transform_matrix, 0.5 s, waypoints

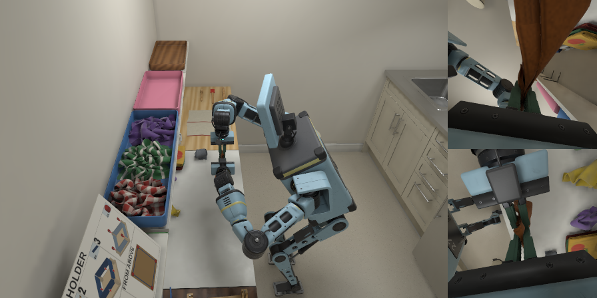R 449 -22 318, -2 1 -100, 100 -1 -2, 7. L 449 -22 289, -1 -99 -17, 100 -1 -2, 8. Base. Camera 518 1239 1348, -5 -78 -62, -100 5 2
right matrix: 0.006 1.000 -0.021 0.449 1.000 -0.006 0.005 -0.022 0.005 -0.021 -1.000 0.318; gripper: 0.007
left matrix: -0.017 1.000 -0.009 0.449 0.171 -0.006 -0.985 -0.022 -0.985 -0.018 -0.171 0.289; gripper: 0.008
base: 0.000 0.000 0.000

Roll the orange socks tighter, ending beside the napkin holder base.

right matrix: 0.005 1.000 -0.022 0.449 1.000 -0.005 0.006 -0.021 0.005 -0.022 -1.000 0.318; gripper: 0.024
left matrix: -0.016 1.000 -0.008 0.449 0.171 -0.005 -0.985 -0.022 -0.985 -0.017 -0.171 0.289
